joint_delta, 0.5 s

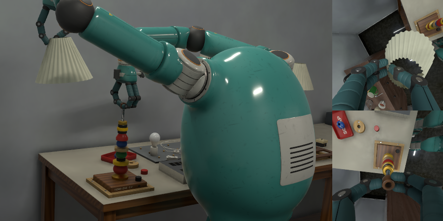R joints 116 15 -76 82 103 -88 -89, 369 149 279, 1 1 -100, -100 0 -1, 14, tips 0 -17 129, 12 14 131, -12 15 131. L joints 133 96 -86 97 -74 115 -100, 390 424 502, 13 17 -98, -61 -76 -22, 0, tips 0 8 145, 12 -7 147, -12 -6 146. Torso joints 473. Base. Camera -885 1181 601, 70 -69 -19, -69 -72 7

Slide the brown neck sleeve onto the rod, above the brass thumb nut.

R495498497502495504501486t500503499i500497499m500496498 Lt500492496i500505498m500506498 B500500500
